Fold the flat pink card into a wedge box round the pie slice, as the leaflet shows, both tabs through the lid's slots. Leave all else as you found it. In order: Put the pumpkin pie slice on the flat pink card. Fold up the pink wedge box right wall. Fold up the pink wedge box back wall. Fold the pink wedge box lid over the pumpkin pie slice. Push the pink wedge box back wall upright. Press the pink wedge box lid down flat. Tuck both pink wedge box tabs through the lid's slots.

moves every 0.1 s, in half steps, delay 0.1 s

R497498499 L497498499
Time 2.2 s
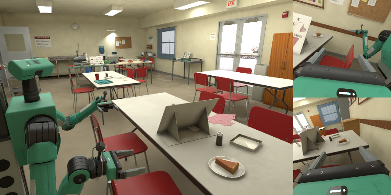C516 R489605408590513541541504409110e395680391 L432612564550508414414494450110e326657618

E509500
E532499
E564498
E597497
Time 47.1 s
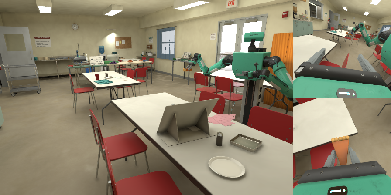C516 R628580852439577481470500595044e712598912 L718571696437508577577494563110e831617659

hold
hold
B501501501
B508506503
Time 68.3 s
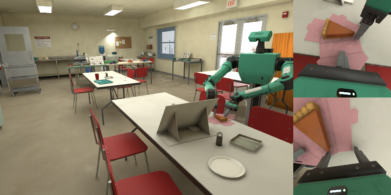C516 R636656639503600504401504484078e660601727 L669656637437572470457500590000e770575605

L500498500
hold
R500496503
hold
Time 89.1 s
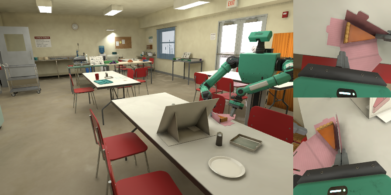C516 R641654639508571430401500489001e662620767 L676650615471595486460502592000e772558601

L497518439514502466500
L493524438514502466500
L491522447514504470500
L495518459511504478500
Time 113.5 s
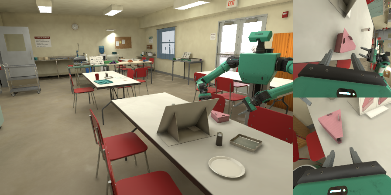C516 R638640662508571430401500489050e657612791 L676631602432563539471429564062e802567589

L502498501
hold
hold
hold
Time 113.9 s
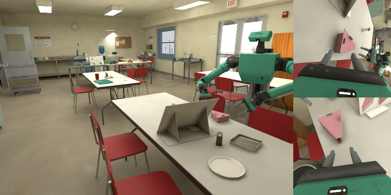C516 R638640662508571430401500489050e657612791 L676631602432563539471429564062e802567589

hold
hold
hold
hold
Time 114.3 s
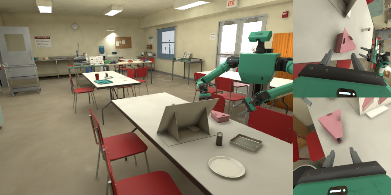C516 R638640662508571430401500489050e657612791 L676631602432563539471429564062e802567589

done
